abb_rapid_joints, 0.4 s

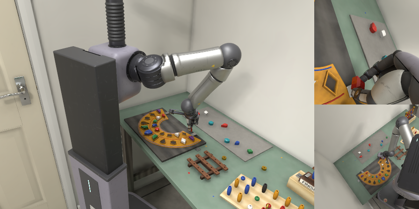R joints 113 45 5 133 -10 48 -47, 344 -188 821, -2 -1 -100, 98 18 -2, 5, tips 13 27 104, 13 50 105, 5 38 53, -8 36 47. Torso joints 831. Base. Camera -570 -684 1527, 69 54 -49, 62 -78 1
MoveAbsJ [113.4,44.8,5.0,132.9,-10.1,47.8,-47.2], vmax, fine, tool0;
g_MoveTo 4.9;
Set_thumb [12.6,26.6,104.0];
Set_index [13.4,50.1,105.0];
Set_middle [5.5,38.1,52.7];
Set_ring [-8.2,35.7,46.5];
Set_torso [831.2];
Set_base [0.0,0.0,0.0];

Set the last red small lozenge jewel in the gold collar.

MoveAbsJ [108.3,42.3,7.9,133.8,-13.0,50.1,-48.2], vmax, fine, tool0;
g_MoveTo 0.0;
Set_thumb [13.5,38.1,100.5];
Set_index [14.9,38.3,100.6];
Set_middle [5.5,37.6,53.2];
Set_ring [-8.2,35.3,46.9];
Set_base [-0.1,0.1,0.0];
